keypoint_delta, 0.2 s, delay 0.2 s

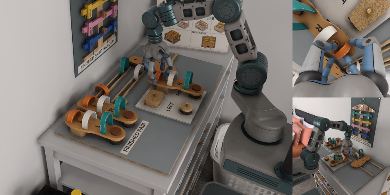R 102 794 1272, 16 99 2, -91 13 40, 35, tips 0 -29 159, 47 0 158, 0 25 154, -47 0 158. Base. Camera 876, 4 59 81, 100 -6 0

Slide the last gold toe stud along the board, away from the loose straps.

R499483499496500502504499498t500502499i500500500m500501504r501500499 B500500500
